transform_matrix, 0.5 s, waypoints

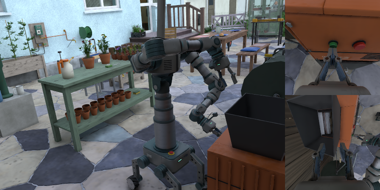R 545 -78 1016, 44 6 -90, -89 -11 -44, 45. L 479 5 636, 86 11 -49, 12 -99 0, 0. Base. Camera 1107 -1195 1408, -70 63 -33, 69 72 -9
right matrix: 0.126 -0.891 0.436 0.545 -0.992 -0.113 0.055 -0.078 0.000 -0.440 -0.898 1.016; gripper: 0.045
left matrix: 0.488 0.121 0.864 0.479 0.060 -0.993 0.105 0.005 0.871 0.001 -0.492 0.636; gripper: 0.000
base: 0.000 0.000 0.000

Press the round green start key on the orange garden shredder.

right matrix: 0.126 -0.891 0.437 0.545 -0.992 -0.113 0.055 -0.078 0.001 -0.440 -0.898 1.016
left matrix: 0.489 0.121 0.864 0.487 0.060 -0.993 0.105 0.005 0.870 0.000 -0.492 0.635
